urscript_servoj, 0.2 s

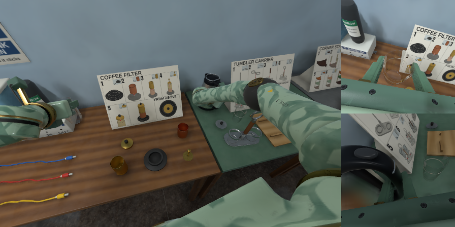R joints 72 32 -117 47 66 -87 -28, 553 -527 900, 15 -84 -53, -98 -20 2, 18. L joints 87 47 -98 117 44 -74 -76, 568 168 1112, 82 -11 -56, -12 -99 1, 57. Torso joints 429. Base. Camera 113 -32 1463, 61 -25 -75, -38 -92 0
servoj([1.2518, 0.5505, -2.0455, 0.8208, 1.1572, -1.5180, -0.4938]) # right
rq_move(213) # right
servoj([1.5157, 0.8198, -1.7047, 2.0359, 0.7738, -1.2926, -1.3252]) # left
rq_move(122) # left
set_torso([0.429])
set_base([0.000, 0.000, 0.0000])

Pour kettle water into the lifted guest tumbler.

servoj([1.3529, 0.6350, -2.0782, 1.0110, 1.1781, -1.6083, -0.4107]) # right
rq_move(255) # right
servoj([1.5133, 0.8238, -1.7052, 2.0405, 0.7690, -1.2926, -1.3226]) # left
rq_move(131) # left
set_torso([0.430])
set_base([0.000, 0.000, -0.0001])
